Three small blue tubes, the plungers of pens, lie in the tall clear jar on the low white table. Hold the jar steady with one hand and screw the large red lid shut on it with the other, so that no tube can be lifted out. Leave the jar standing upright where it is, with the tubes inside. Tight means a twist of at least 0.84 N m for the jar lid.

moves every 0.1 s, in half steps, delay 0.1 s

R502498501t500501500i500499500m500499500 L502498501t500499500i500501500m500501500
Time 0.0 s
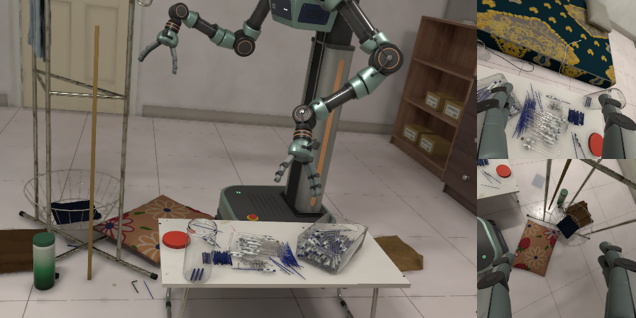C521 R432601758476590464403479513126t500425646i512574647m488574647e518573801 L568648594495573432410467471126t500575645i512426647m488426647e629552644

R503500497498500499500t500505500i500495500m500495500 L498498499500496503500t500495500i500505500m500505500
R505504491496498499500 L496496499502490510500i500505500m500505500
R513510479491494498500t500504500i500496500m500496500 L488492495503480521500t500495500i500505500m500505500
R520518467487492497500t500504500i500496500m500496500 L481488491505470534500i500501500m500501500
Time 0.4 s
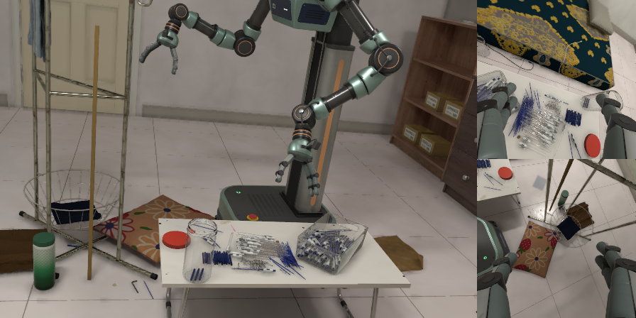C521 R432602756477590462403480513122t500430646i512569647m488569647e518573801 L567647594495574433414463466122t500570646i512431647m488431647e629552644

R524524454481488494500 L474484488507460543500t500491503i500507502m500507502
R529528446478486492500t500504501i500497501m500497501 L469482484509450550500t500499500i500502500m500502500
R531530443477486493500t500515503i500489502m500489502 L466482484512444553500t500493502i500507502m500507502
R533532441475484492500t500503501i500497501m500497501 L465480485512442556500t500483502i500514502m500514502
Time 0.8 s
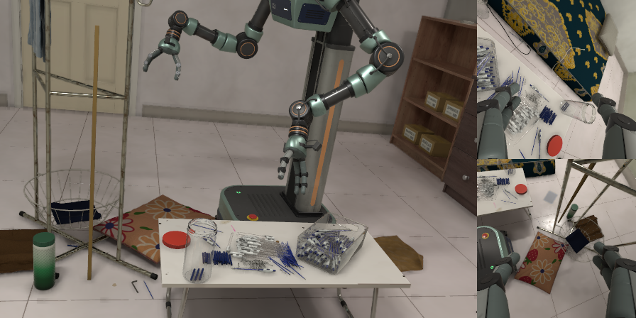C521 R438607745485584448401486506113t500435646i512565648m488565648e521575797 L561644591492575435445442440112t500565647i512436648m488436648e628550638

R531532440475484492500t500510501i500491501m500491501 L465478485512442556500t500498500i500501500m500501500
R530532441475486492500t500492497i500506498m500506498 L466478484512442553500t500494500i500505500m500505500
R530532441475486492500i500506498m500506498 L465480483514442552500t500512497i500491498m500491498
R531532440475484492500t500492498 L463480484515438553500i500492498m500492498
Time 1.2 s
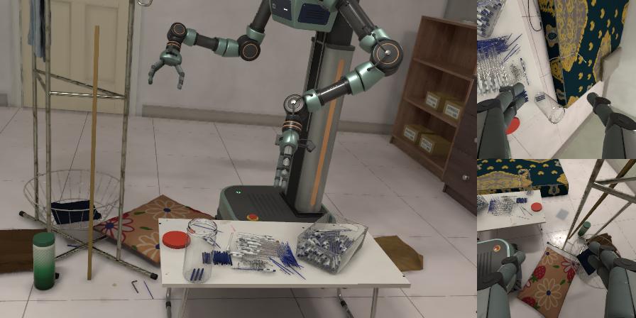C521 R445614732496574433400493497104t500439647i512560648m488560648e523577791 L553640588489578438501438422097t500557648i512442649m488442649e625548631

R531532440477484493500 L465480485516438551500
R531532440475486492500 L466478484515438550500
R531532443475486492500 L466480484515440550500
R533532441475484492500 L465480485515438550500
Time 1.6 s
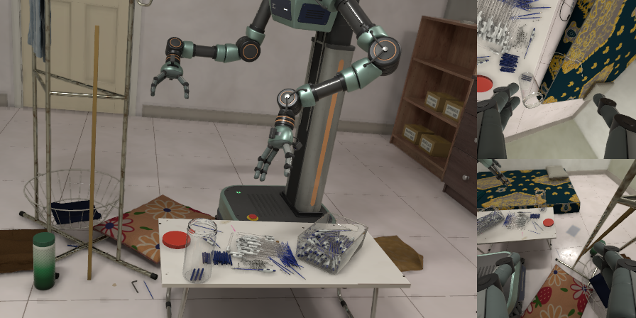C521 R451621718509560421401497487114t500434646i512565647m488565647e523577784 L546636584486580441557458430115t500567646i512434647m488434647e621546624

R529528446478486494500 L466480487516440546500
R525526453481488494500 L466478487516438546500
R520520465485492495500 L468480485516436546500
R514510478490494496500 L468480485516438546500
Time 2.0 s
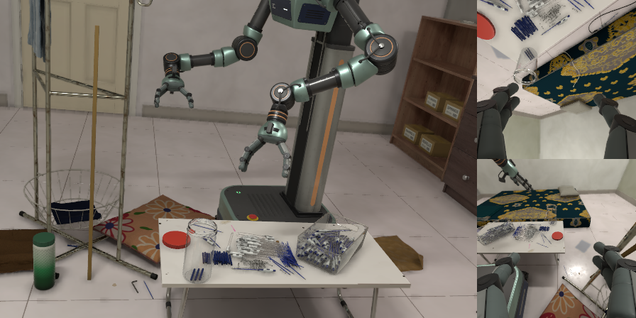C521 R457627707520547414403499477114t500434646i512565647m488565647e519575777 L538633581485582444592491462116t500567646i512434647m488434647e616545618

R506504490 L468480485517438544500
L468480485517436544500
L469480487517434544500
L469480487519436543500
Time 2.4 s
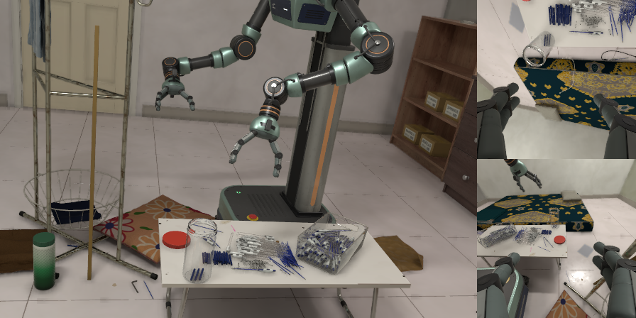C521 R459629704522544413403500475114t500434646i512565647m488565647e517575775 L531629577483583447597525508116t500567646i512434647m488434647e612543613

L469480487519434543500
L468480485519434543500
L468480488518434540500
L469480487520434538500
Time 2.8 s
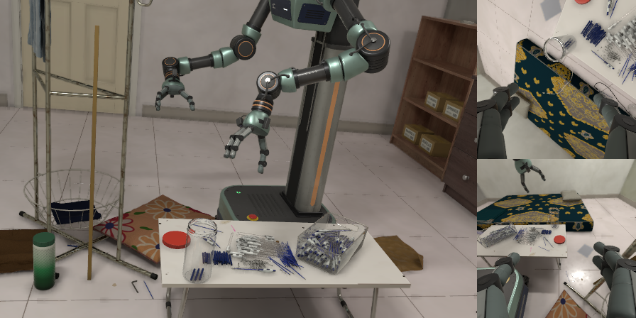C521 R459629704522544413403500475114t500434646i512565647m488565647e517575775 L524625574482585451569547555116t500567646i512434647m488434647e607542610

L469480487521432540500
L469482487520432538500
L471482488520432538500
L471482488521432537500
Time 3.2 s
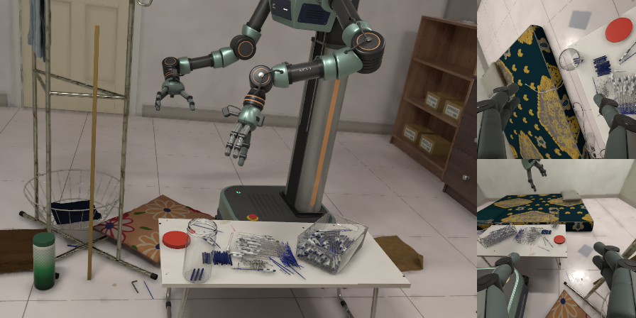C521 R459629704522544413403500475114t500434646i512565647m488565647e517575775 L517622571481587455519548585116t500567646i512434647m488434647e602543608

L471480488521432537500
L471482488521432537500
L471482488522432535500
L471480488525430535500
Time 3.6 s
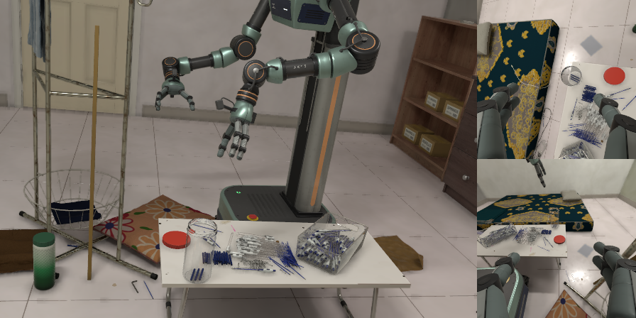C521 R459629704522544413403500475114t500434646i512565647m488565647e517575775 L510619568479589459462531587116t500567646i512434647m488434647e598544606

L474482488522436532500
L478484489520442528500
L484488494514458520500
L490490496509472514500
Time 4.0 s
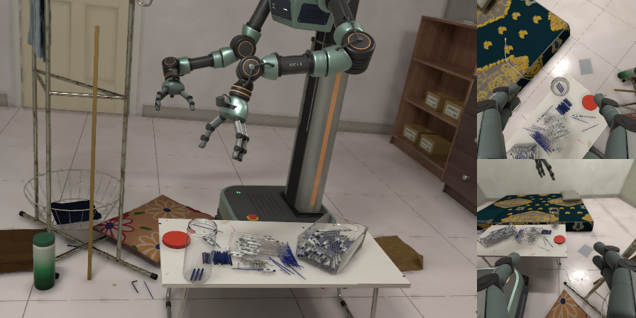C521 R459629704522544413403500475114t500434646i512565647m488565647e517575775 L505616566477590464423506564116t500567646i512434647m488434647e594544605

L494494500506484508500
hold
hold
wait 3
R502498504 L503494503
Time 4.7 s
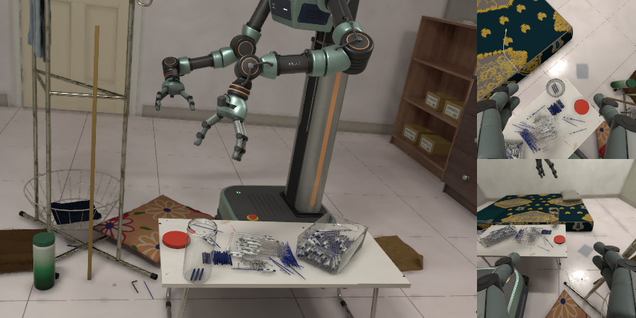C521 R459629704522544413403500475114t500434646i512565647m488565647e517575775 L503615565476591465417500556116t500567646i512434647m488434647e593544605

hold
hold
R502498501
R502502501 L502500501
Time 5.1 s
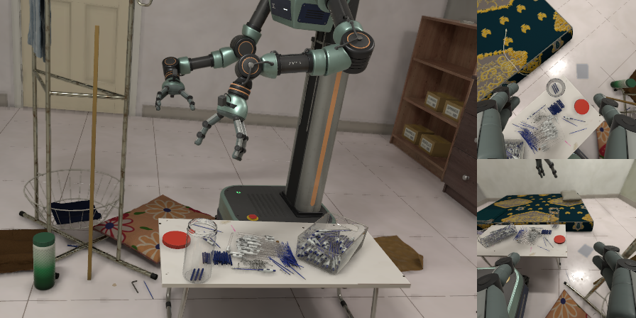C521 R459629705522544413403500475114t500434646i512565647m488565647e518575775 L504615565476591465417500556116t500567646i512434647m488434647e593544605

R502510501e497510500 L502508501e499514502
R502520501e498524499 L500520503e499526502
R502532501e498536499 L500532503e499538502
R500542500e496540499 L502542501e497546503
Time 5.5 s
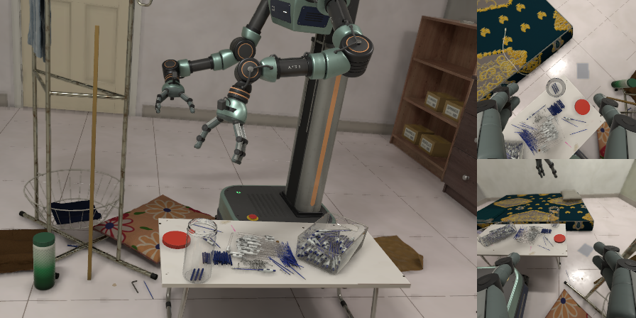C521 R459632705522544413403500475114t500434646i512565647m488565647e517577775 L504618565476591465417500556116t500567646i512434647m488434647e593546605

R500550500e491540498 L502550501e496554507
R502546501e493540499 L502546501e498550506
R500540503e497540500 L502538501e499544502
R500538503e497540500 L502536501e500542500
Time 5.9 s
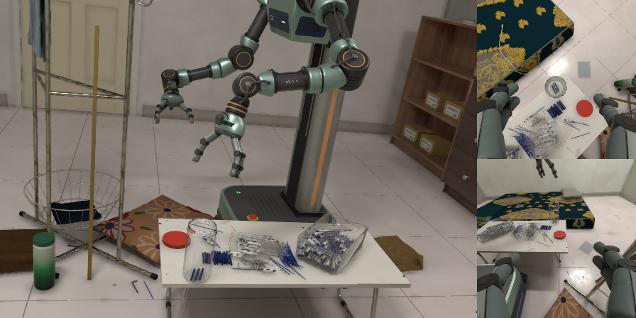C521 R459642704522544413403500475114t500434646i512565647m488565647e517585775 L504629565476591465417500556116t500567646i512434647m488434647e593557606

R502536501e498540499 L502536501e500542500
R502536501e498538499 L502536501e499542502
R502536501e497538500 L502536501e499540502
R500536503e497538500 L500534503e500540500
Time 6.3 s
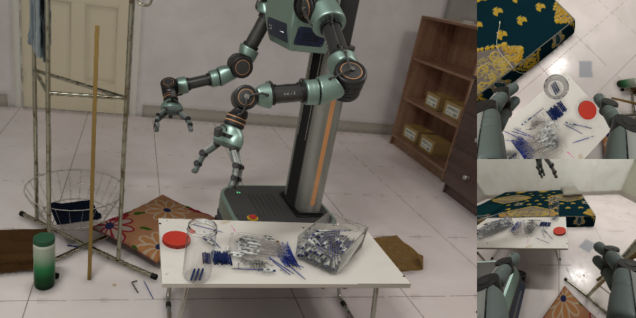C521 R459651705522544413403500475114t500434646i512565647m488565647e517594775 L504637565476591465417500556116t500567646i512434647m488434647e593565606

R500538503e497540500 L500536503e500542500
R502536501e498540499 L502534501e498540499
R502538501e498540499 L502536501e500542500
R500538500e498540499 L502536501e500542500
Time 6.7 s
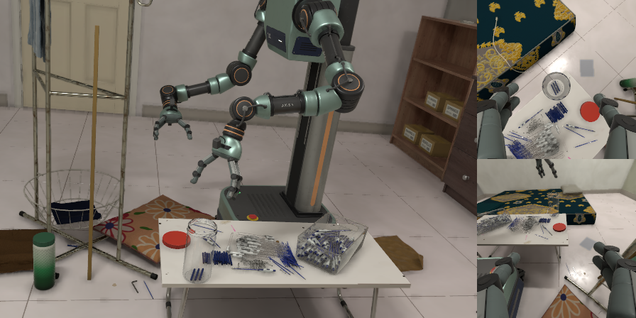C521 R459659705522544413403500475114t500434646i512565647m488565647e517602775 L504645565476591465417500556116t500567646i512434647m488434647e593574606

R500540500e497542500 L502540501e499544502
R502540501e498542499 L502540501e499544502
R502540501e497540500 L502538501e499544502
R502536501e500540500 L502534501e500540500
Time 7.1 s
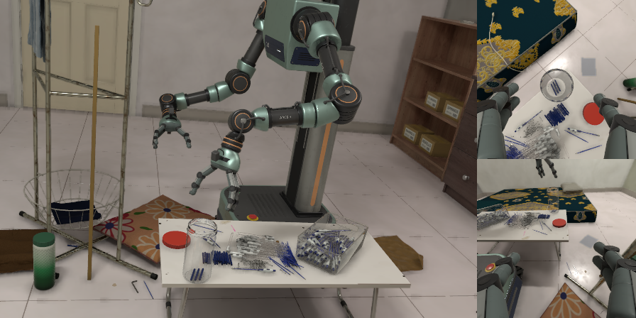C521 R459669705522544413403500475114t500434646i512565647m488565647e517611775 L504655565476591465417500556116t500567646i512434647m488434647e593583606

R500534503e500542500 L502532501e500538497
R502528501e504544501 L502528501e501534493
R502516501e503532500 L502516501e500522494
R502506501e500514500 L500506503
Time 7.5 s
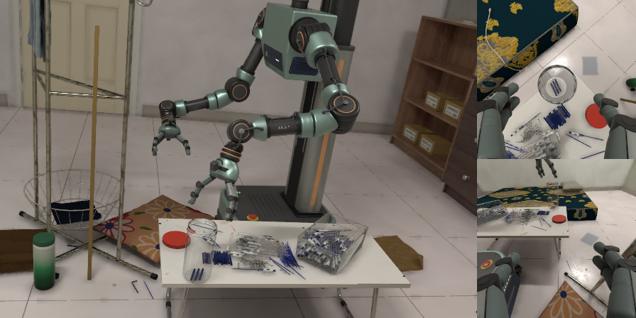C521 R459676705522544413403500475114t500434646i512565647m488565647e517620775 L504662565476591465417500556116t500567646i512434647m488434647e593590605

hold
hold
hold
hold
L500506497t500494500i500505500m500505500
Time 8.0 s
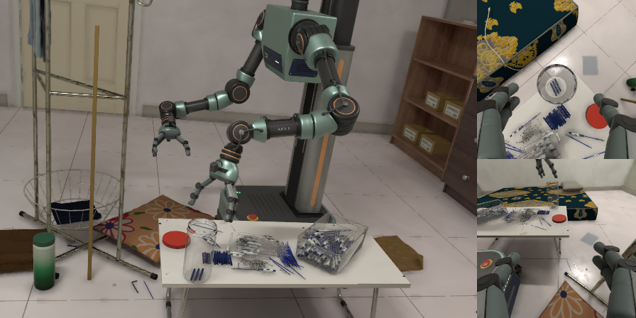C521 R459676705522544413403500475114t500434646i512565647m488565647e518622775 L504662565476591465417500556116t500567646i512434647m488434647e593591605

L497516495
L492532491i500504500m500504500
L491546486t500498500i500504500m500504500
L489554485i500504500m500504500
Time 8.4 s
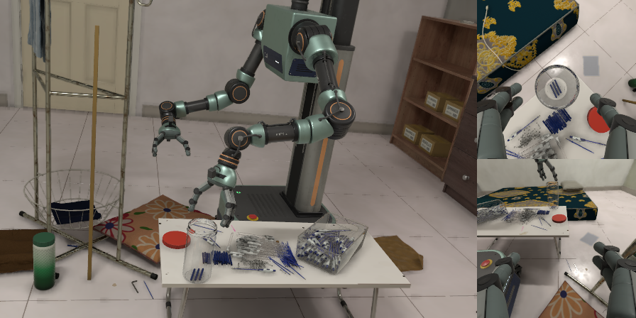C521 R459676705522544413403500475114t500434646i512565647m488565647e518622775 L502668564476591465417500556105t500561646i512439647m488439647e591596607

L489552488t500498500i500504500m500504500
L491538492t500497500i500504500m500504500
L494524495t500497500i500504500m500504500
Lt500497500i500505500m500505500
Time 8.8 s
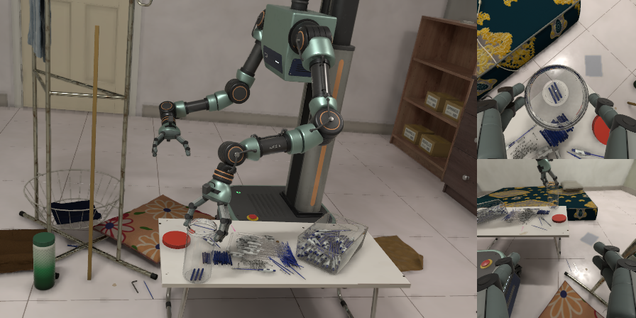C521 R459676705522544413403500475114t500434646i512565647m488565647e518622775 L500678561476591465417500556097t500559646i512444647m488444647e584604614

L500500500t500497500i500505500m500505500
L502498501t500497500i500505500m500505500
L502498501498500499500t500497500i500505500m500505500
Lt500496500i500505500m500505500
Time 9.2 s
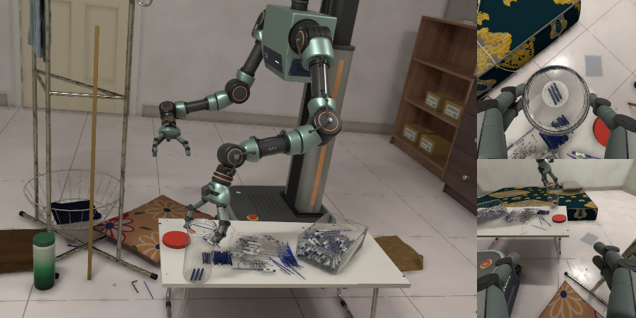C521 R459676705522544413403500475114t500434646i512565647m488565647e518622775 L500679561476591465417500556088t500555646i512450647m488450647e583605614

Lt500496500i500505500m500505500
Lt500496500i500505500m500505500
Lt500496500i500505500m500505500
Lt500501500i500501500m500501500
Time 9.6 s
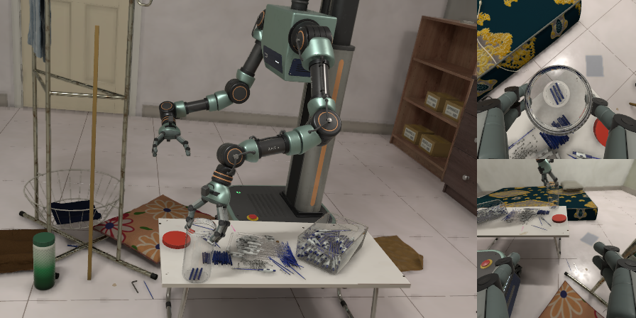C521 R459676705522544413403500475114t500434646i512565647m488565647e518622775 L500679561477591465417501556080t500552646i512455647m488455647e583605615

Lt500496500i500503500m500503500
Lt500491500i500506500m500506500
Lt500487500i500508500m500508500
hold
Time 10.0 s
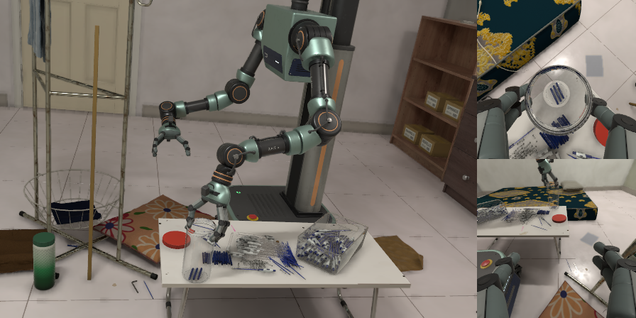C521 R459676705522544413403500475114t500434646i512565647m488565647e518622775 L500679561477591465417500556078t500550646i512456647m488456647e583605615

Lt500487499i500511499m500510499
hold
Lm500511499
Lt500488500
hold
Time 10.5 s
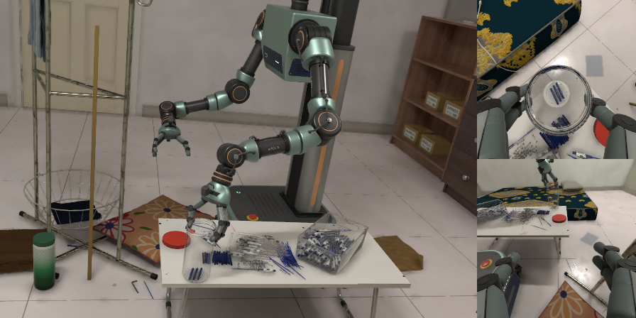C521 R459676705522544413403500475114t500434646i512565647m488565647e518622775 L500679561477591465417500556076t500549645i512456647m488456647e583605615

L500496500
hold
L500496500
hold
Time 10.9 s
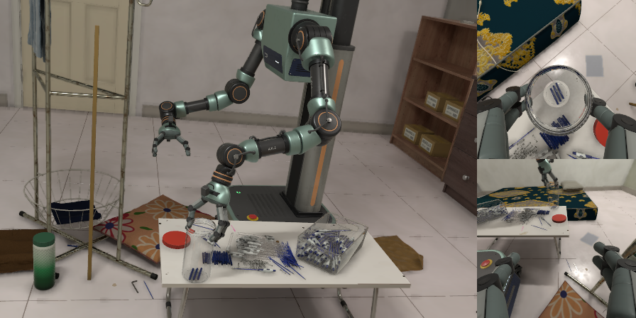C521 R459676705522544413403500475114t500434646i512565647m488565647e518622775 L500678561477591465417500556076t500550645i512456647m488457647e583605615

hold
L500488503
L500480506502502501500
L498468514502504501500
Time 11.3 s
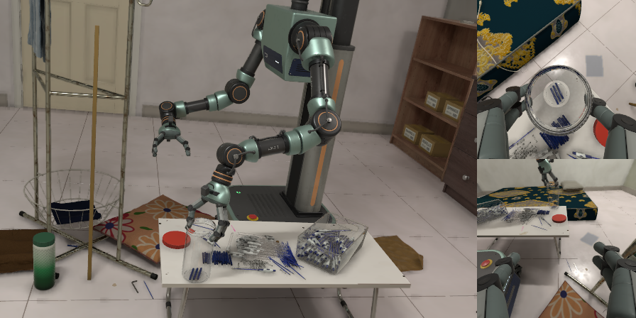C521 R459676705522544413403500475114t500434646i512565647m488565647e518622775 L500678561477591465417500556076t500550645i512456647m488457647e583605614

L495458524503506503500
L488458545503512505500
L485464563505516507500
L479476582508520507500
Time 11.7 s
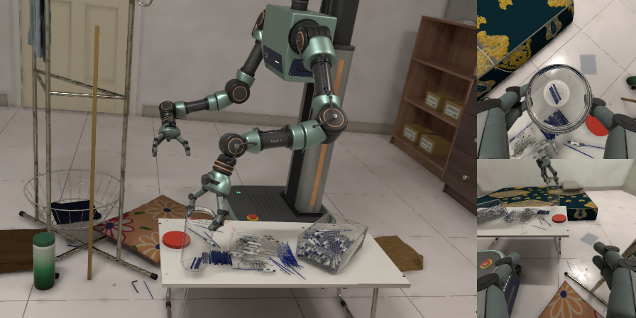C521 R459676705522544413403500475114t500434646i512565647m488565647e518622775 L498671566473591468420497561075t500549645i512456647m488457646e587601611

L474486594508522507500
L473494601508524507500
L473494601509524508500
L473494604511524509500
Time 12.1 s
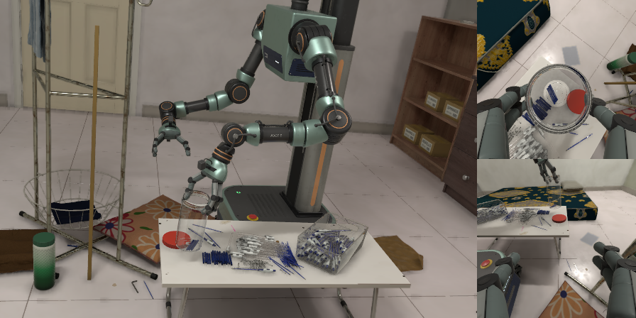C521 R459676705522544413403500475114t500434646i512565647m488565647e518622775 L493667585464591477431491572075t500549645i512456647m488457646e591603614

L473492601509524508500
L472494603509524508500
L470494604509524508500
L472494603509524508500
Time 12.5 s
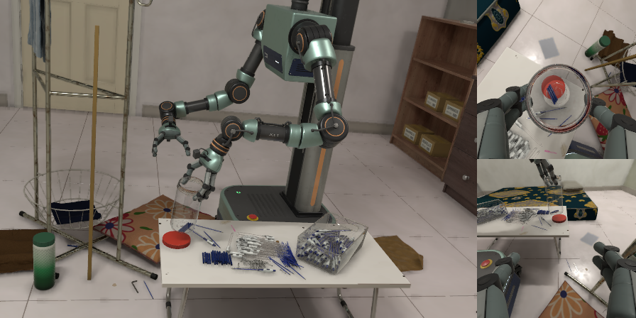C521 R459676705522544413403500475114t500434646i512565647m488565647e518622775 L487667607456589491446482582075t500549645i512456647m488457646e591611624

L472496603509524508500
L473500601509524508500
L472502603509524508500
L470504601509524508500
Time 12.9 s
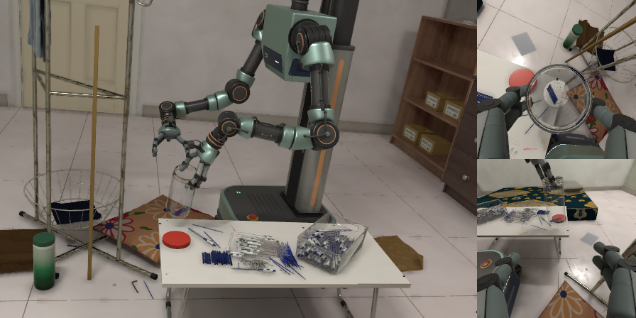C521 R459676705522544413403500475114t500434646i512565647m488565647e518622775 L480666629451587504462474589075t500549645i512456647m488457646e588620638

L472506600509524508500
L473508601509524508500
L472508603511526509500
L473508601511526509500
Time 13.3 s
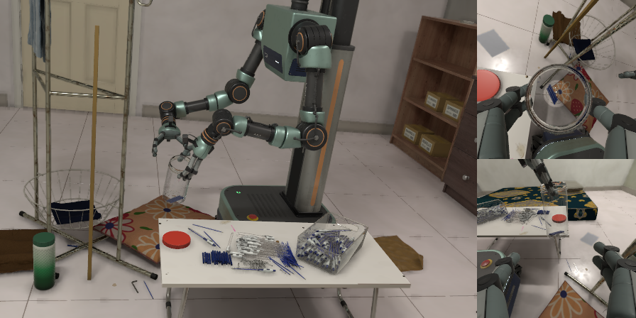C521 R459676705522544413403500475114t500434646i512565647m488565647e518622775 L474668651448583519480467592075t500549645i512456647m488457646e582626657

L473506598509524508500
L475506590508520507500
L478504574505518507500
L485504553506512505500
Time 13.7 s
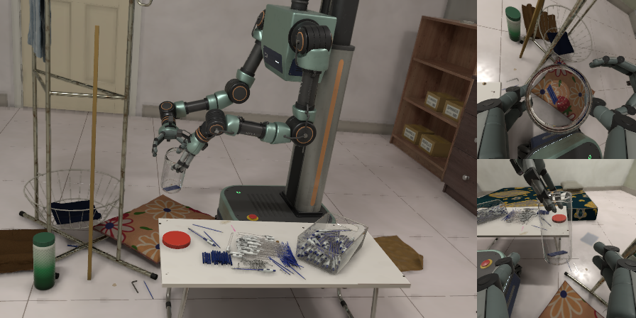C521 R459676705522544413403500475114t500434646i512565647m488565647e518622775 L468670673448578533498460592075t500549645i512456647m488457646e575627674

L492500533505508504500
L498500514
hold
hold
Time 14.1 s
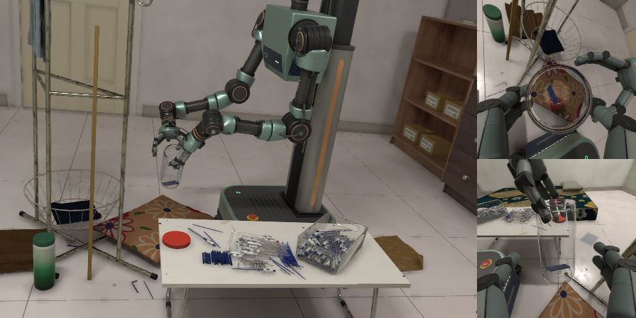C521 R459676705522544413403500475114t500434646i512565647m488565647e518622775 L465670681448576539506458590075t500549645i512456647m488457646e573626679

hold
hold
hold
L501500498
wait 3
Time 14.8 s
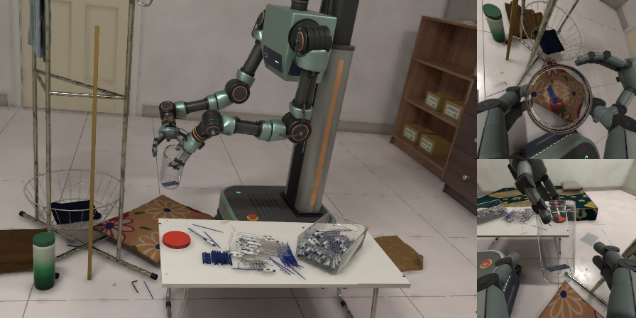C521 R459676705522544413403500475114t500434646i512565647m488565647e518622775 L465671681448576539505458590075t500549645i512456647m488457646e573626679

R502502491t500506500i500495500m500495500
R506508481
R509514465i500495500m500495500
R512522452t500502500i500495500m500495500
R513524445i500495500m500495500
